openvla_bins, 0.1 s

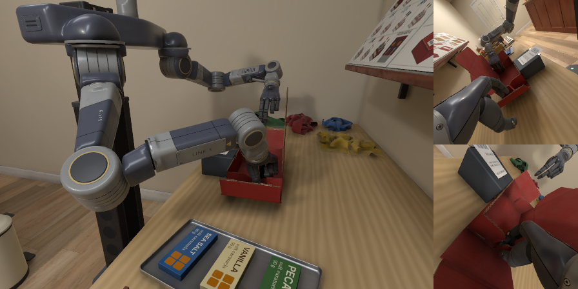R 125 125 674, 22 94 27, 27 -33 90, 0, tips 15 38 124, 24 50 124, 7 50 124, -10 43 56, -22 41 51. L 195 -104 982, -4 99 16, 28 -15 95, 56, tips 16 -12 124, 24 -84 125, 6 -83 125, -10 -40 66, -21 -39 60. Base. Camera 378, -1 -94 -34

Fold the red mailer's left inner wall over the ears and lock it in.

128 128 128 128 128 128 0 128 128 128 128 128 128 128 128 128 128 128 128 128 128 128 129 133 133 124 128 129 135 128 128 128 128 128 128 128 128 128 128 128 128 128 128 128 128 128 128
